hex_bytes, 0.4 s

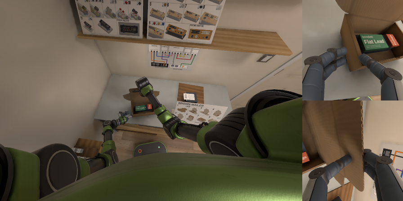R -71 753 514, -9 73 68, -10 -68 72, 0, tips 0 -10 143, 12 7 146, -12 7 146. L -214 944 353, 33 57 75, 94 -28 -20, 24, tips 0 22 145, 12 -19 147, -12 -20 147. Base. Camera 1030, 0 88 47, 100 0 0

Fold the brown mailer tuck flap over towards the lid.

7FF7317765447FE803FFF800800800800800800800800800800800800800800800D668007E6800800800800800800800800800800
